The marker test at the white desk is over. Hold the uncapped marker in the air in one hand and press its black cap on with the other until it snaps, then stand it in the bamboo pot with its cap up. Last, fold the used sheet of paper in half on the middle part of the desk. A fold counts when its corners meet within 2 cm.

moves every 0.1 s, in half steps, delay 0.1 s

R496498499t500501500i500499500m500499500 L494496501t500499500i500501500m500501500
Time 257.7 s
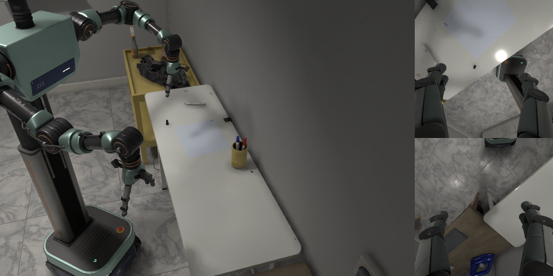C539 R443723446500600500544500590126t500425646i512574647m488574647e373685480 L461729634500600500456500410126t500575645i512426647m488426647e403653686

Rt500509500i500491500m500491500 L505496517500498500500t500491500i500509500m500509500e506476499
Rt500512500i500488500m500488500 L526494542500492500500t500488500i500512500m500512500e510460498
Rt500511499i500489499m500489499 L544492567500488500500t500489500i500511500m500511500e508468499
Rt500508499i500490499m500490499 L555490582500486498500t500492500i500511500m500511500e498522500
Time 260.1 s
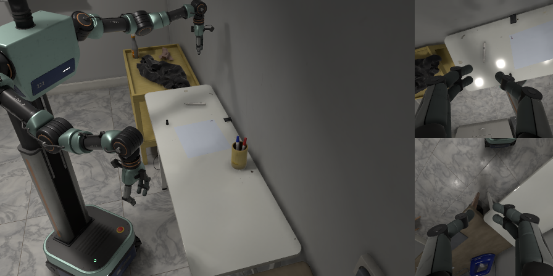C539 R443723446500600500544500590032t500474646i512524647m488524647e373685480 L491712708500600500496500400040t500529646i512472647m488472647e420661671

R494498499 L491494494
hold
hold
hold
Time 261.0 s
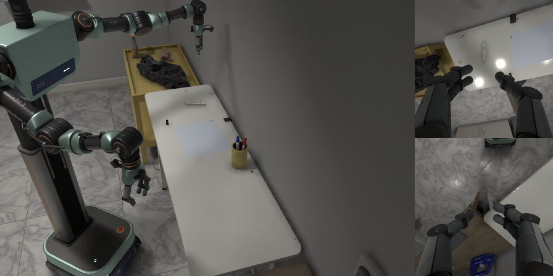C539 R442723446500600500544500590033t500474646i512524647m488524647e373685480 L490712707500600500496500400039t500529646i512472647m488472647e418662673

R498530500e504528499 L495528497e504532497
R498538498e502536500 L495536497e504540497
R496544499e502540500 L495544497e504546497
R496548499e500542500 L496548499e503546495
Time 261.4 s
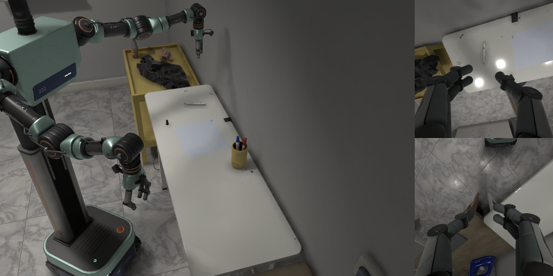C539 R442730446500600500544500590033t500474646i512524647m488524647e373692480 L490719707500600500496500400040t500529646i512472647m488472647e418668673

R496550501e500542500 L494548499e503546495
R496544499e502540500 L493542497e502544498
R496540499e502538500 L493540497e502544498
R498538498e502536500 L494538499e504542497
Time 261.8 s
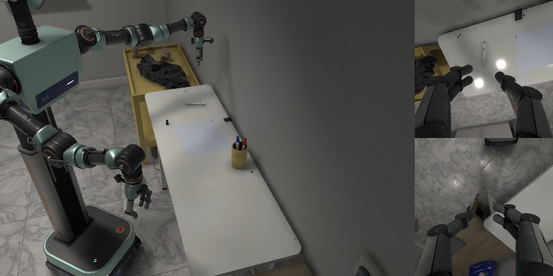C539 R442741446500600500544500590033t500474646i512524647m488524647e372702480 L490730707500600500496500400039t500529646i512472647m488472647e418678673

R498542500e502538500 L494540499e503544495
R498540500e502538500 L495538497e504544497
R496540499e502538500 L495538497e504544497
R496538499e502538500 L496538499e504542497
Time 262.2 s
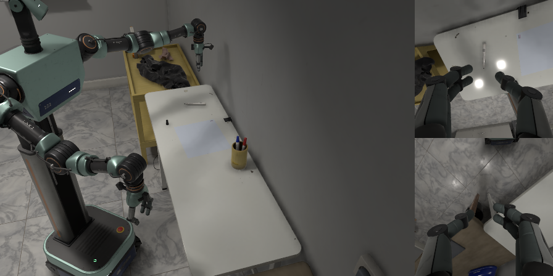C539 R442750446500600500544500590033t500474646i512524647m488524647e373711480 L490738707500600500496500400039t500529646i512472647m488472647e418687673

R496540499e502538500 L494540499e504542497
R496540501e502538500 L493540497e504544497
R496538501e502538500 L495536497e504542497
R498540500e502538500 L496538499e504542497
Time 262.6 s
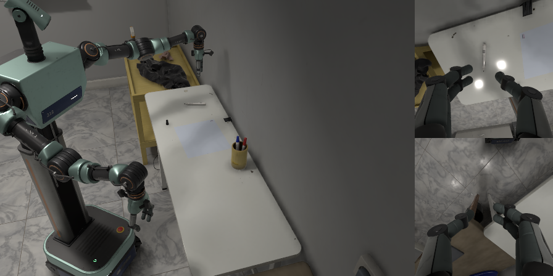C539 R442759446500600500544500590033t500474646i512524647m488524647e372720480 L490748707500600500496500400039t500529646i512472647m488472647e418696673

R498540498e502538500 L496538499e504542497
R498540498e502538500 L496538499e504542497
R496540499e502538500 L495540497e502544498
R496538499e502538500 L495538497e502542498
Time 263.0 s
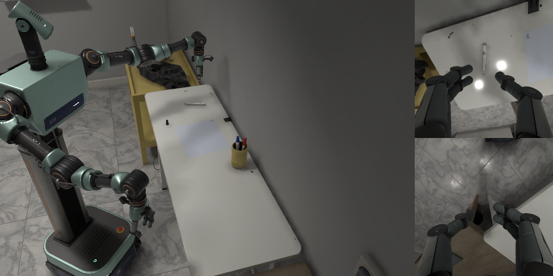C539 R442768446500600500544500590033t500474646i512524647m488524647e373729480 L490756708500600500496500400039t500529646i512472647m488472647e418705673

R496538499e502538500 L494538499e502542498
R498538500e502536500 L494536499e504540497
R498542500e502538500 L496540499e504542497
R498540500e502538500 L495538497e504542497
